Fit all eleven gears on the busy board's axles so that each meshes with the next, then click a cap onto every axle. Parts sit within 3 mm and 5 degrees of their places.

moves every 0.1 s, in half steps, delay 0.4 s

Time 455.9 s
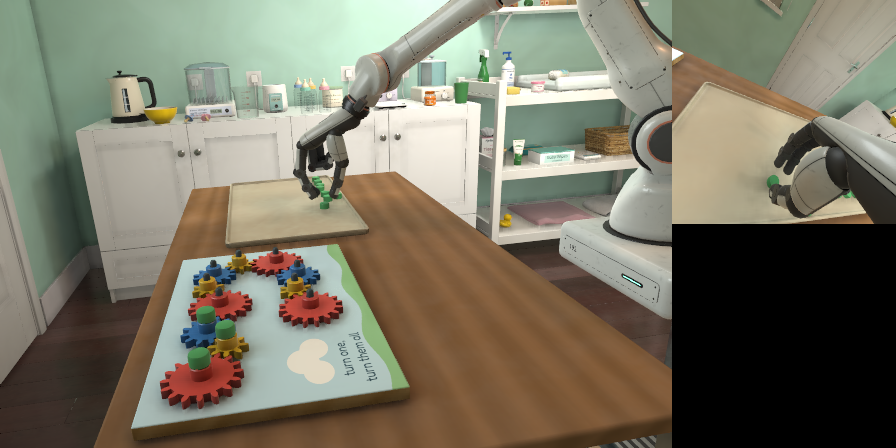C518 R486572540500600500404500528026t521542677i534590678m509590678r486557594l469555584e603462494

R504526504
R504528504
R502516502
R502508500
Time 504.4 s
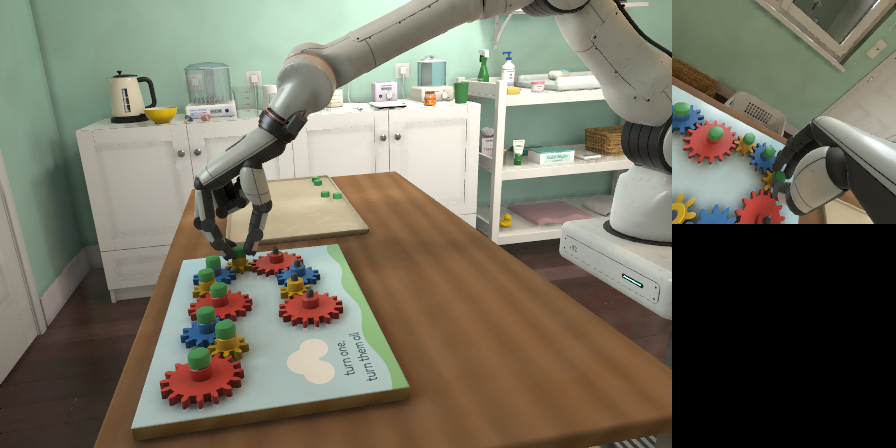C518 R452569445500600500400500500011t522548676i534580678m508580676r485560581l469558574e583474465

R502506502
R502498502
R502492502
R500492502
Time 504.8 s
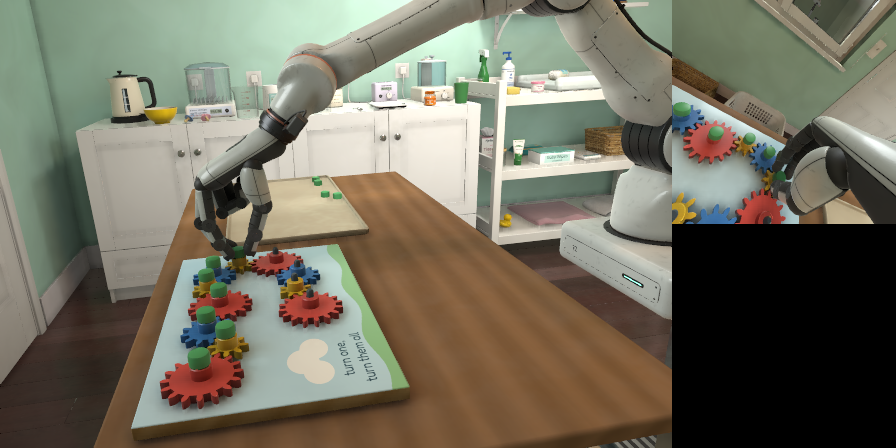C518 R452569445499600500400499500011t522548676i534580678m508580676r486561580l469559573e583474465

hold
hold
R500492500t501519494i498490497m500493497
Rt500499500i500499500m500499500
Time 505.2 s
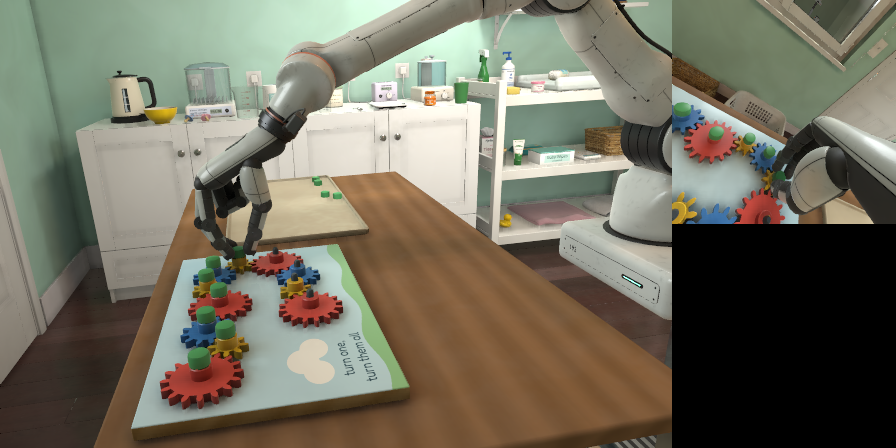C518 R452569445500600500400500500011t522548676i534581678m508581676r486561580l469560573e583474465

Ri500501500m500501500
Rt500499500i500502500m500501500
R502494502t500500499i500502499m500502499
Rt500499499i500503499m500503499
Rt500495500i499507500m500507501r500497504l501498503
Rt500496500r500498504l500498504
Rt500499500r500497509l501497508
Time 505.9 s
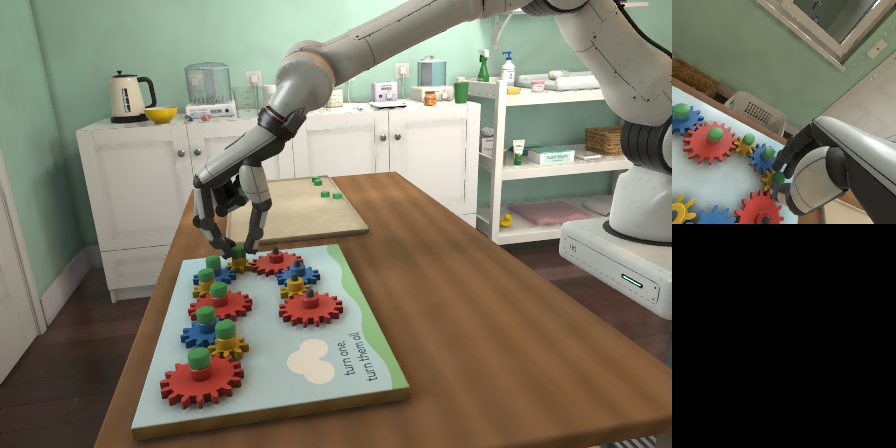C518 R452568445500600500400500500016t522545677i534583679m508582677r486561580l469560573e583474465

Rm501501500l501499504
R502490500m501501500r500500505
R502474500r500500503l501500502
R505466520500502500500r500500503
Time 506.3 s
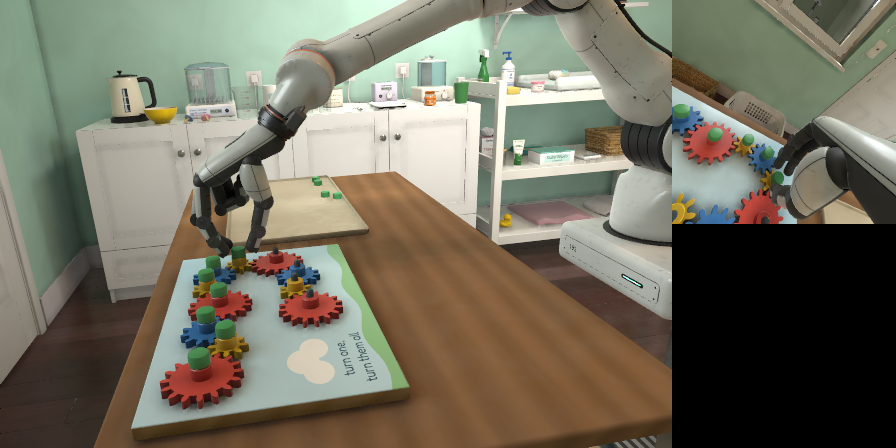C518 R452568445500600500400500500026t522542676i533589678m508589678r486559584l469557576e583474465

R511470554r500500503l500500502
R516482585500504500500r500500502l500500503
R521492601500506500500r500499502
R523496605500506500500
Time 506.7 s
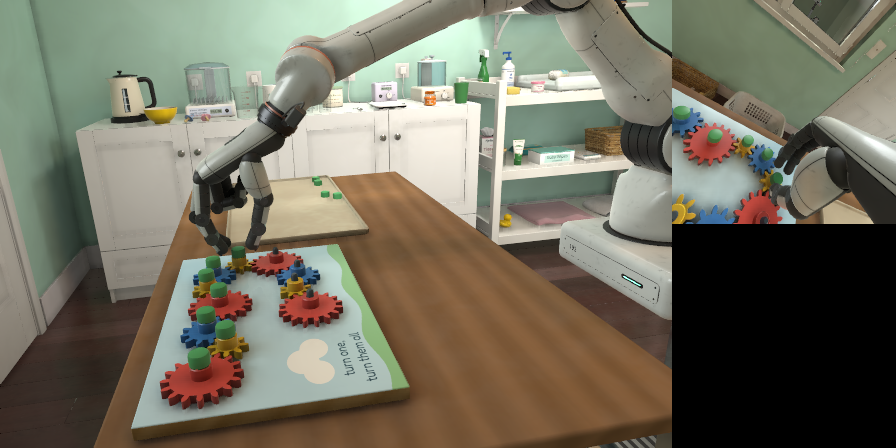C518 R452564446500600500400500500026t522543676i533590678m509590678r486558591l470556581e585472466

R521498607500506500500l501499501
R521498605500506498500
R521498605500508498500
R521498607500508500500
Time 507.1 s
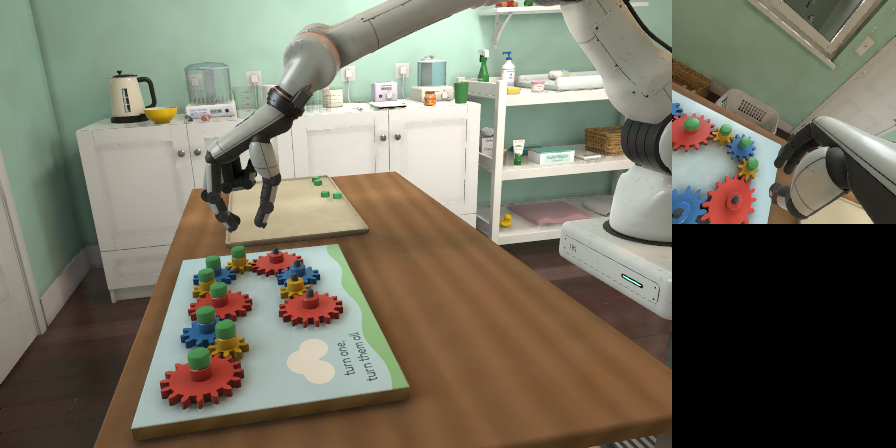C518 R456561464500600500400500504026t522543676i533590678m509590678r486557594l469556584e589468473

R521498607500508500500
R521498607502508500500
R521500605502508500500
R521498605502508500500
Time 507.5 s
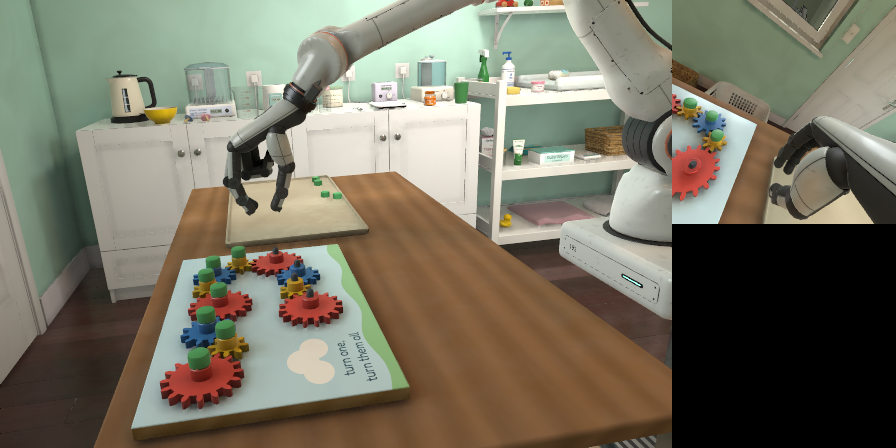C518 R460561487500600499400500509026t522543676i533590678m509590678r486557594l470555585e592466480

R521498605502508500500
R521498605500508500500
R521498605500508500500
R521498605502508500500
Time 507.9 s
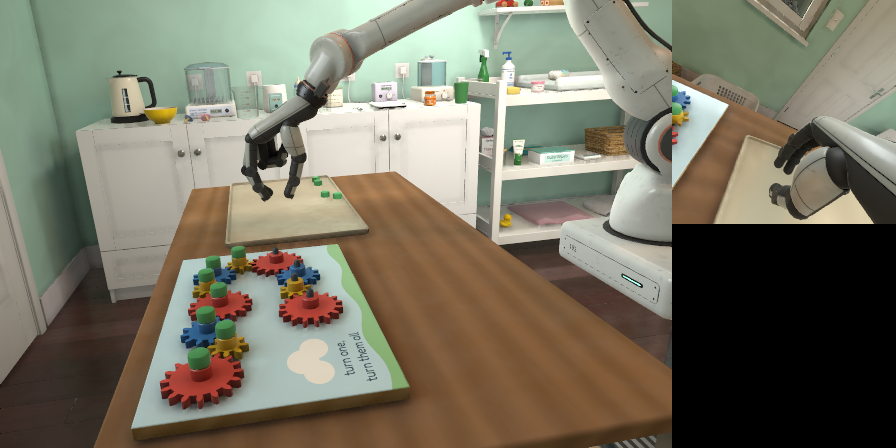C518 R464561511500600500401500515026t522543676i533590678m509590678r486557594l470555585e594466487

R523500605502506500500
R521498605500508500500
R521498605500508500500
R521498603502508500500
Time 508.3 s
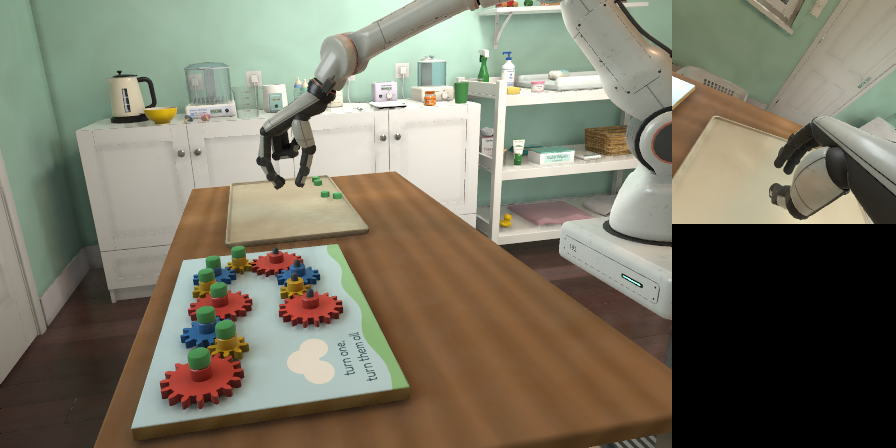C518 R469561534500600499402500520026t522543676i533590678m509590678r486557594l470555585e594468495

R523498603502508500500
R523496605502506500500
R521498605502506500500
R521504601502508500500
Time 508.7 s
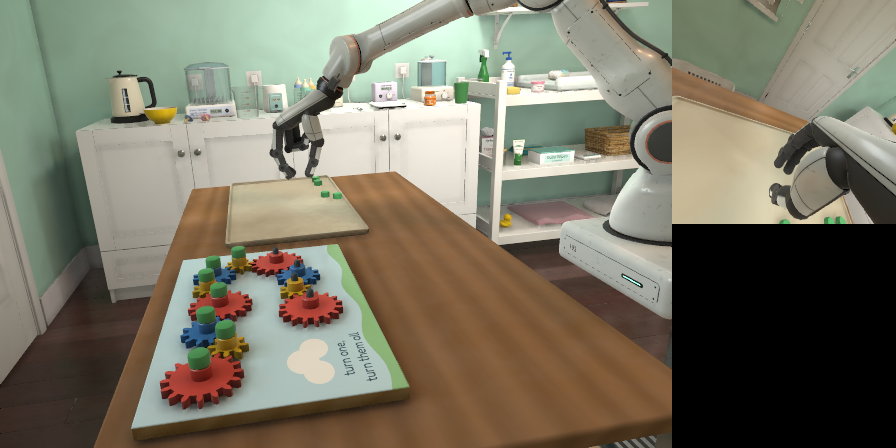C518 R473561557500600499403500526026t522543676i533590678m509590678r486557594l470555585e593472504

R521514599
R518524583502506502500
R513536559
R508538532502504502500
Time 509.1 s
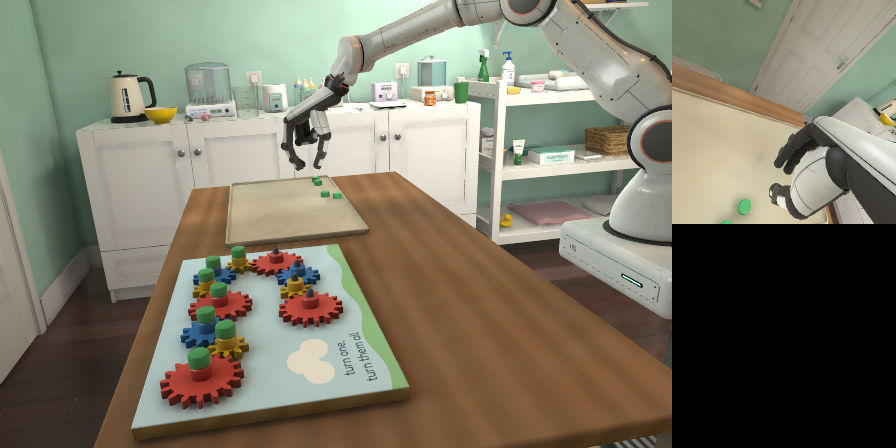C518 R478562581501600499405501530026t522543676i533590678m509590678r486557594l470555585e591479515

R503530514
R502516502
hold
R502498498
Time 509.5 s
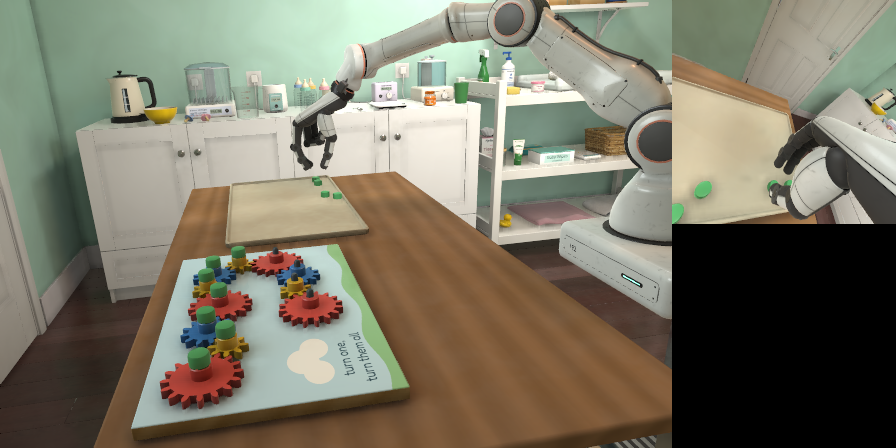C518 R481568597500600499406501534026t522543676i533590678m509590678r486557594l470555585e589487522

hold
hold
hold
hold
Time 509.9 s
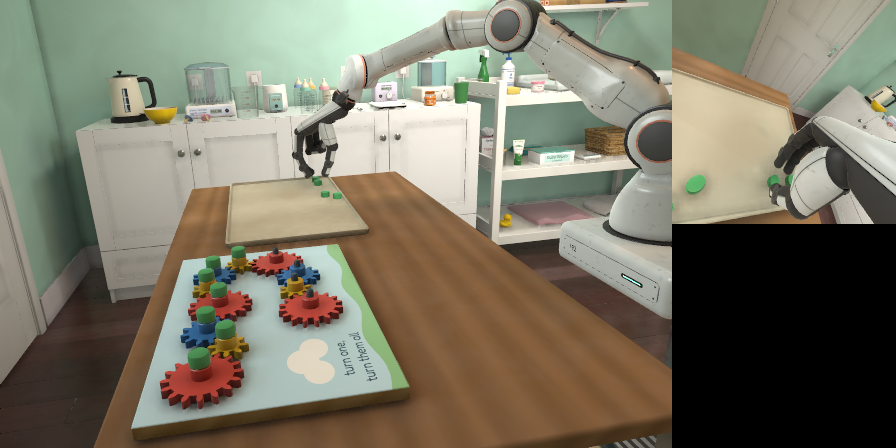C518 R481572598500600500406500535026t522543676i533590678m509590678r486557594l470555585e589487523

R502496496
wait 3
R504514502
R504528504
R504528502
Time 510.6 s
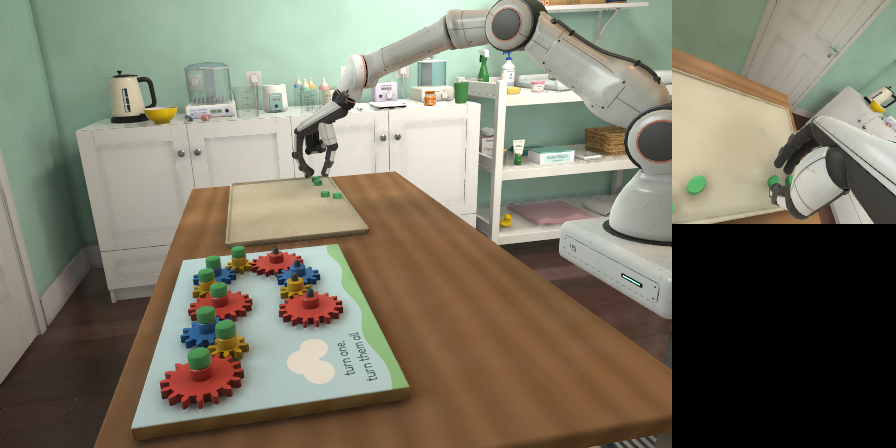C518 R481572598500600500406500535026t522543676i533590678m509590678r486557594l470555585e589487522

R502516500
R502508498
R502504498
hold
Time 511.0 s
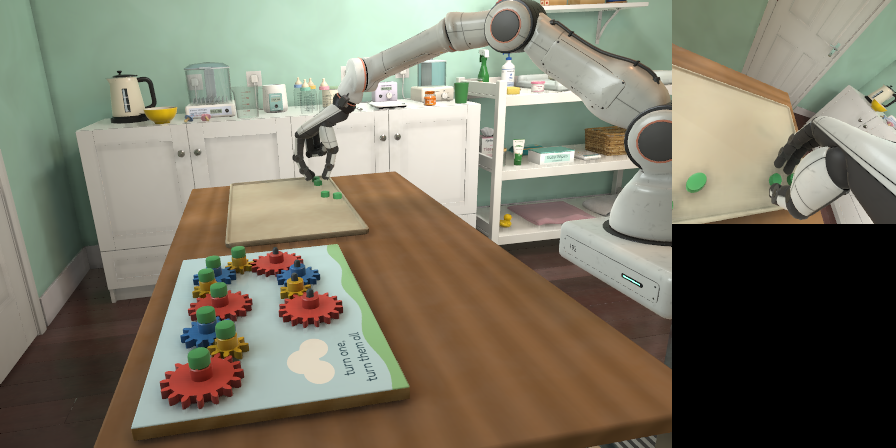C518 R481576598500600500406500535026t522543676i533590678m509590678r486557594l470555585e588489523

hold
Rt499504501i500494500m500495501
hold
Rt500504500i500494500m500495500
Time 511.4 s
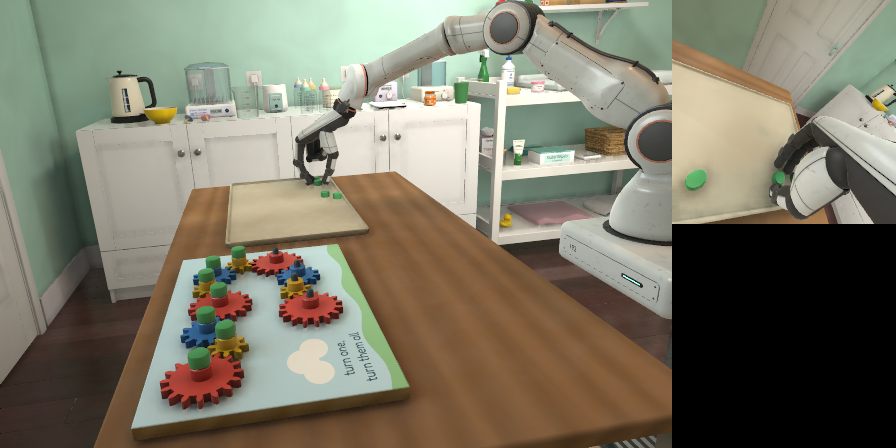C518 R481577598500600500406499535026t522543676i533590678m509590678r486557594l470555585e588489523

Rt500506499i500494499m500493499
Rt500507499i500494499
Rt500502499i500499499m500499499
Rt500506498i500499499m499499499r500501499l500500499
Rt501510497i499497499m499497498r500500496l501501497
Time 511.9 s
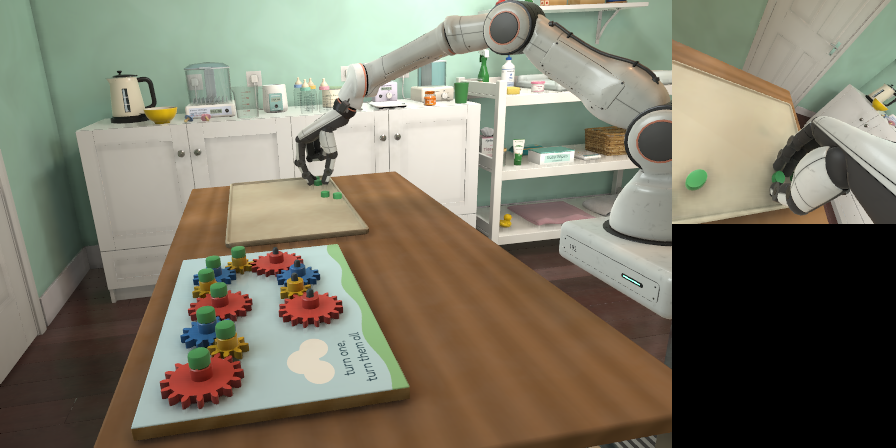C518 R481577598500600500406500535017t521546677i534583678m509584678r486557594l470555585e588489524

Rt501512497i499495499m500496498l501501496
Rr500500496l501501496
R502494498m500495498r500500496l501501496
R502478498r500500496
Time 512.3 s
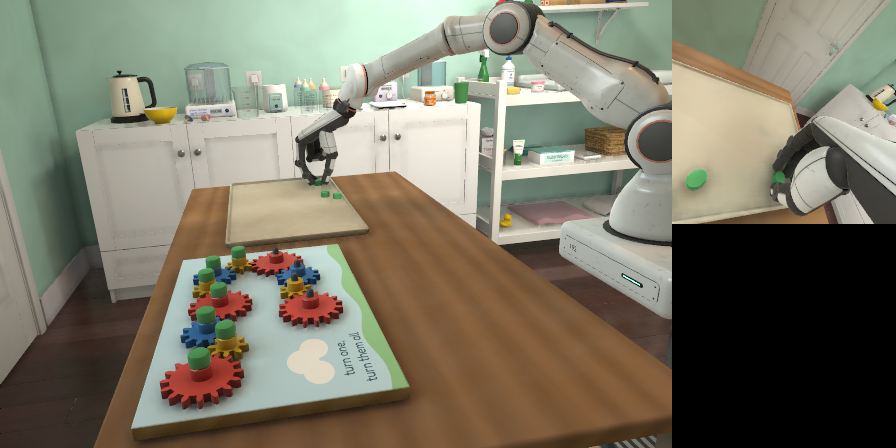C518 R481577598500600500406500535015t521547676i534582678m509583678r486557593l470555583e588489524

R502452490r500501496l500501497
R499430476500498500500i499495498r500501496l500501497
R498428450500494500500
R496444420500494500500r499501496l500501497
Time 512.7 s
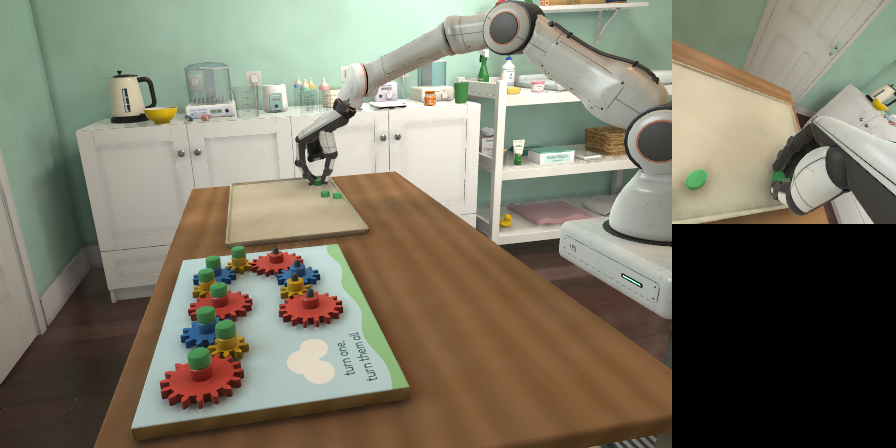C518 R481576598500600500406500535014t522548676i534582678m509583678r486557587l470557578e589488523

R493462400500492500500
R491478392500492498500
R493490392500490498500r500502498l500501498
R493496390498490498500
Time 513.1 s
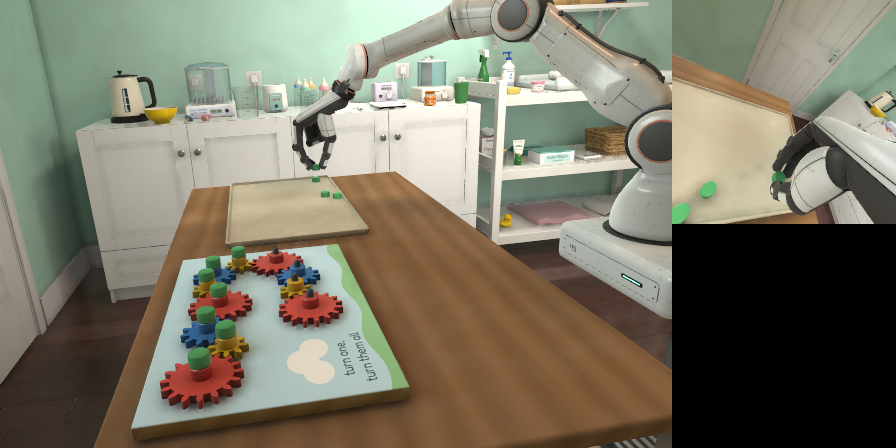C518 R480563588499600500405499532014t522547676i534582678m509583678r486558583l470558575e592480516

R493496392498490498500
R493496392498490500500r499502499
R493498390498490500500
R493498390498490500500
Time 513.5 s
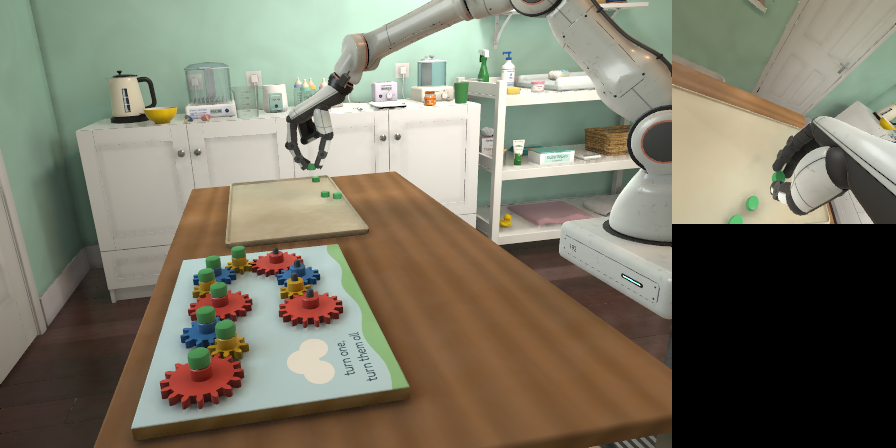C518 R478560564500600501403500526014t522547676i534582678m509583678r486560580l469560572e595470505

R493498390500490500500
R493498392500490500500
R493498392498490498500
R493498392498488498500
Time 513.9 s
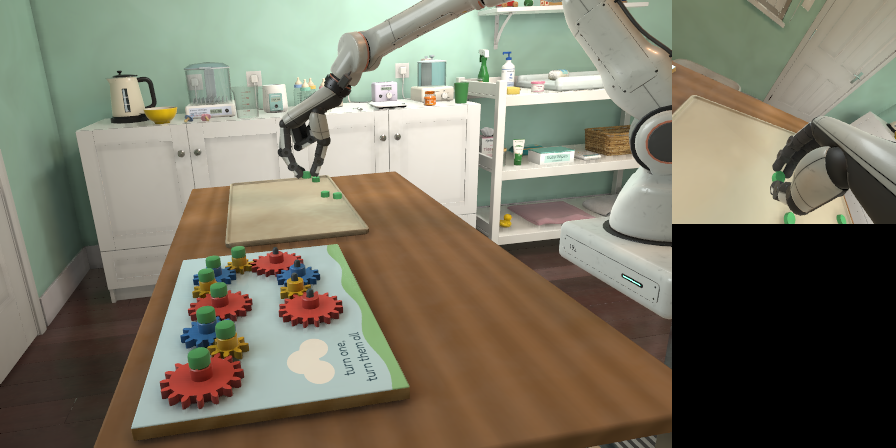C518 R476560541500600500402499518014t522547676i534582678m509583678r485561579l469560572e598465496

R493496392498488500500
R493498392498490500500
R493498392498490500500
R493498392498490500500
